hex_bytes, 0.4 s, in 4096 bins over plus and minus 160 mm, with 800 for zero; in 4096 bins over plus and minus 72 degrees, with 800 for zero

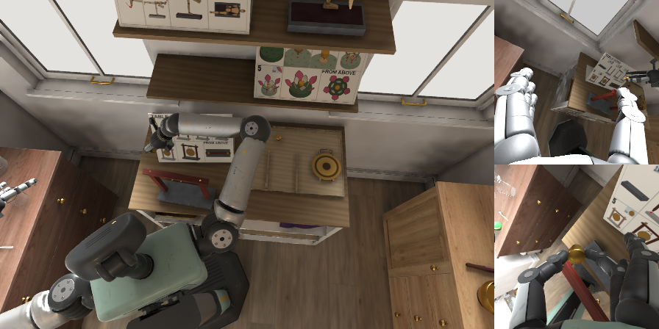R -411 1121 556, -53 85 3, 66 40 64, 22, tips 0 -21 144, 23 78 145, 0 19 146, -23 78 145. L -824 974 333, 21 58 79, 91 -42 7, 126, tips 0 76 145, 23 -74 147, 0 -74 147, -23 -74 147. Base. Camera 1479, 0 92 39, 100 0 0

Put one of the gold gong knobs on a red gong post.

71B69D86F7846B35AEF098008008008008008008008008008008008008007FB7FF800800800000800800800800800800800800800800800800800800800
